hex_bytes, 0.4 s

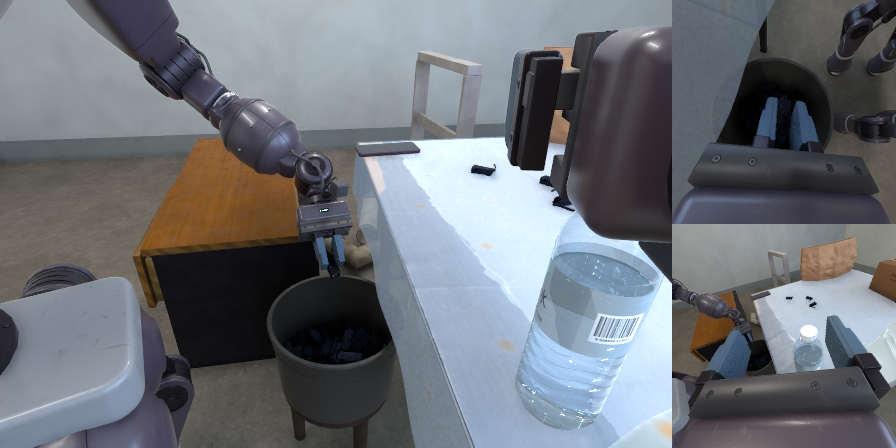R 140 38 182, 26 7 96, 97 -5 -26, 94. L -15 408 596, 20 65 -74, -97 0 -26, 19. Camera 889, -1 49 87, 100 2 0

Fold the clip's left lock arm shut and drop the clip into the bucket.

8008017FF7FF8008000006B081E90A7F27F17FCE56
